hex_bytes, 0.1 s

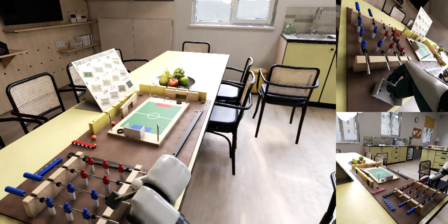R -61 493 400, 0 100 -1, -46 0 89, 2, tips 15 38 125, 24 54 126, 6 55 125, -10 40 66, -21 39 59. Base. Camera 1286, 0 45 90, 100 0 0

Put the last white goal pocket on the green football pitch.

7FD8027F1800800800FE98007DA8017FE80C80B800800800800800800800800800800800800
